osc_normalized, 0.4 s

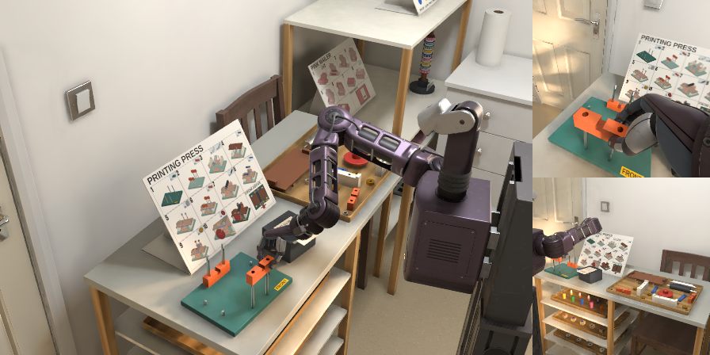R 458 41 130, 18 44 -88, 94 -35 2, 15, tips 13 24 105, 21 52 106, 5 52 105, -8 36 47, -18 35 43. Base. Camera 111 1154 1153, 25 -80 -55, -95 -30 0

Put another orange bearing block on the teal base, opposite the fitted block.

[0.001, 0.003, -0.051, 0.000, 0.000, 0.000, 0.99, 0.000, 0.016, -0.008, -0.004, -0.011, -0.005, 0.000, 0.000, 0.000, 0.000, 0.000, 0.000, 0.000, 0.000, 0.000, 0.000, 0.000, 0.000]
